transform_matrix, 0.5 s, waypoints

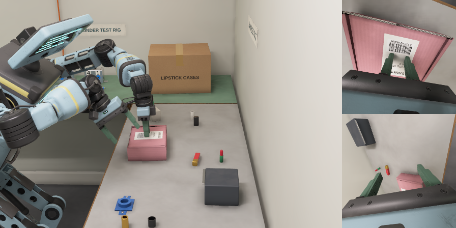R 539 -237 176, 57 3 -82, -82 -3 -57, 90. L 586 8 71, 7 0 -100, -4 100 0, 28. Base. Camera 794 -1712 818, -6 93 -36, 100 5 -2
right matrix: 0.042 -0.824 0.565 0.539 -0.999 -0.031 0.030 -0.237 -0.007 -0.566 -0.824 0.176; gripper: 0.090
left matrix: -0.997 -0.037 0.066 0.586 -0.037 0.999 0.005 0.008 -0.066 0.002 -0.998 0.071; gripper: 0.028
base: 0.000 0.000 0.000

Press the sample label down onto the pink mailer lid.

right matrix: 0.041 -0.823 0.566 0.539 -0.999 -0.030 0.030 -0.237 -0.008 -0.567 -0.824 0.176
left matrix: -0.997 -0.036 0.065 0.561 -0.036 0.999 0.005 0.007 -0.065 0.003 -0.998 0.073
